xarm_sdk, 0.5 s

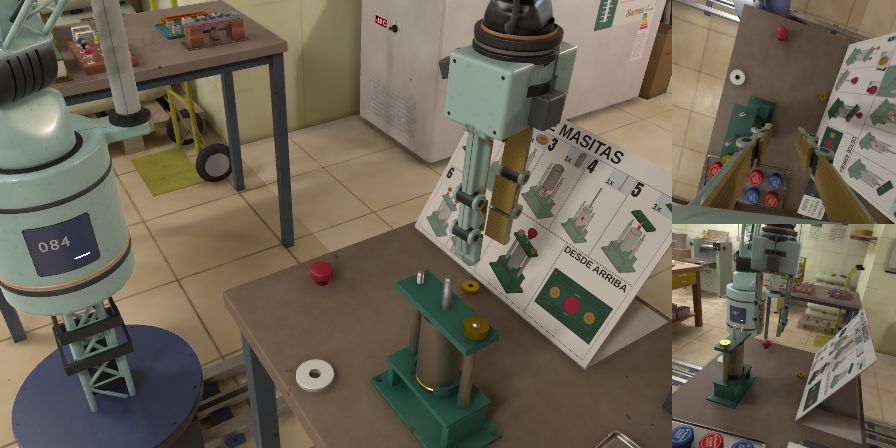R 815 460 238, 0 0 -100, -17 99 0, 48. Camera 1270 -22 703, -71 41 -58, 51 86 -1
arm.set_servo_cartesian([815.0, 460.3, 238.2, -179.7, 0.0, -170.2])
arm.set_gripper_position(231)

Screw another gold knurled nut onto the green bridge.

arm.set_servo_cartesian([774.8, 498.7, 194.6, -179.9, 0.2, -148.6])
